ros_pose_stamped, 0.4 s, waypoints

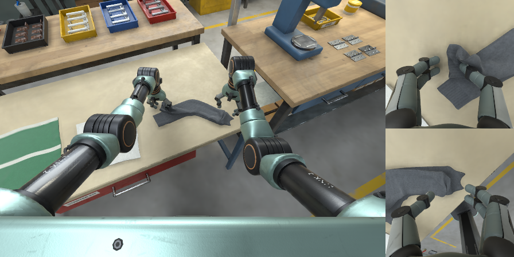R 617 -159 884, 1 3 -100, -44 -90 -3, 58, tips 0 -38 145, 12 37 146, -12 37 147. L 687 164 819, 18 -3 -98, -24 -97 -2, 38, tips 0 28 145, 12 -27 146, -12 -27 146. Base. Head 0 58. Camera 123 0 1509, 53 0 -85, 0 -100 0
right_pose: {position: {x: 0.6168, y: -0.1588, z: 0.8845}, orientation: {x: -0.973, y: 0.228, z: -0.001, w: 0.017}}
right_gripper: {position: 0.0577}
right_thumb: {thumb_x: 0.0000, thumb_y: -0.0380, thumb_z: 0.1453}
right_index: {index_x: 0.0115, index_y: 0.0367, index_z: 0.1465}
right_middle: {middle_x: -0.0115, middle_y: 0.0369, middle_z: 0.1465}
left_pose: {position: {x: 0.6872, y: 0.1635, z: 0.8187}, orientation: {x: 0.988, y: -0.121, z: 0.094, w: 0.004}}
left_gripper: {position: 0.0375}
left_thumb: {thumb_x: 0.0000, thumb_y: 0.0279, thumb_z: 0.1454}
left_index: {index_x: 0.0115, index_y: -0.0267, index_z: 0.1465}
left_middle: {middle_x: -0.0115, middle_y: -0.0268, middle_z: 0.1463}
base: {forward: 0.0000, left: 0.0000, turn_left: 0.000}
head: {pan: 0.001, tilt: 1.013}

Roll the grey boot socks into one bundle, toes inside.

right_pose: {position: {x: 0.6176, y: -0.1588, z: 0.8841}, orientation: {x: -0.973, y: 0.228, z: -0.001, w: 0.017}}
right_gripper: {position: 0.0580}
right_thumb: {thumb_x: 0.0000, thumb_y: -0.0383, thumb_z: 0.1453}
right_index: {index_x: 0.0115, index_y: 0.0370, index_z: 0.1465}
right_middle: {middle_x: -0.0115, middle_y: 0.0372, middle_z: 0.1465}
left_pose: {position: {x: 0.6857, y: 0.1601, z: 0.8146}, orientation: {x: 0.988, y: -0.121, z: 0.093, w: 0.003}}
left_gripper: {position: 0.0026}
left_thumb: {thumb_x: 0.0000, thumb_y: 0.0048, thumb_z: 0.1370}
left_index: {index_x: 0.0115, index_y: -0.0086, index_z: 0.1413}
left_middle: {middle_x: -0.0115, middle_y: -0.0099, middle_z: 0.1410}
base: {forward: 0.0000, left: 0.0001, turn_left: 0.000}
